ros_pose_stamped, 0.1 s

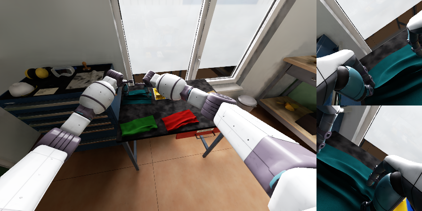R 955 -49 826, 0 0 -100, 100 0 0, 45, tips 21 25 153, 29 90 154, 6 91 155. L 961 134 851, -1 0 -100, -100 1 1, 0, tips 19 -52 153, 30 -65 156, 6 -72 154. Base. Head -10 45. Camera 204 -14 1426, 70 -12 -71, -17 -99 0
right_pose: {position: {x: 0.9550, y: -0.0492, z: 0.8258}, orientation: {x: 0.708, y: 0.706, z: 0.001, w: 0.000}}
right_gripper: {position: 0.0448}
right_thumb: {thumb_x: 0.0215, thumb_y: 0.0253, thumb_z: 0.1530}
right_index: {index_x: 0.0294, index_y: 0.0903, index_z: 0.1544}
right_middle: {middle_x: 0.0057, middle_y: 0.0905, middle_z: 0.1546}
left_pose: {position: {x: 0.9611, y: 0.1338, z: 0.8512}, orientation: {x: 0.704, y: -0.710, z: -0.001, w: 0.003}}
left_gripper: {position: 0.0000}
left_thumb: {thumb_x: 0.0194, thumb_y: -0.0521, thumb_z: 0.1528}
left_index: {index_x: 0.0297, index_y: -0.0654, index_z: 0.1555}
left_middle: {middle_x: 0.0055, middle_y: -0.0725, middle_z: 0.1536}
base: {forward: 0.0000, left: 0.0000, turn_left: 0.000}
head: {pan: -0.173, tilt: 0.787}

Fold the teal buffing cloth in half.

right_pose: {position: {x: 0.9550, y: -0.0492, z: 0.8232}, orientation: {x: 0.708, y: 0.706, z: 0.001, w: 0.001}}
right_thumb: {thumb_x: 0.0217, thumb_y: 0.0254, thumb_z: 0.1530}
right_index: {index_x: 0.0294, index_y: 0.0904, index_z: 0.1544}
right_middle: {middle_x: 0.0057, middle_y: 0.0906, middle_z: 0.1546}
left_pose: {position: {x: 0.9610, y: 0.1338, z: 0.8511}, orientation: {x: 0.704, y: -0.710, z: -0.001, w: 0.003}}
left_thumb: {thumb_x: 0.0223, thumb_y: -0.0619, thumb_z: 0.1497}
left_index: {index_x: 0.0291, index_y: -0.0559, index_z: 0.1521}
left_middle: {middle_x: 0.0055, middle_y: -0.0728, middle_z: 0.1536}
base: {forward: 0.0001, left: -0.0001, turn_left: 0.000}
head: {pan: -0.171, tilt: 0.785}
